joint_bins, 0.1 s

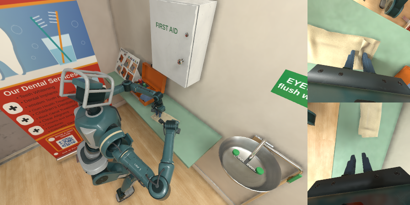R joints 111 83 -98 126 -87 71 -75, 416 -294 122, 41 24 -88, 77 43 47, 20. L joints 88 5 -87 77 87 -92 83, 472 -41 29, 0 0 -100, -19 98 0, 24. Torso joints 265. Base. Camera -4 -684 935, 41 60 -69, 81 -59 -4

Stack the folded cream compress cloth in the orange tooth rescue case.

128 128 128 128 128 128 128 46 128 129 128 129 128 128 128 71 128 128 128 128
